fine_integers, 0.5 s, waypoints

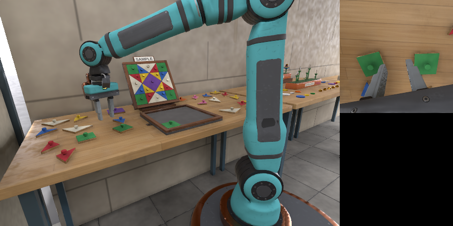R 480 387 87, 0 0 -100, -10 99 0, 36. Camera -183 603 286, 75 -60 -29, -63 -77 -4
47951,38708,8671,1645,-31365,37,3588

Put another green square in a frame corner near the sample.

51924,46320,4710,1645,-31385,-72,3588
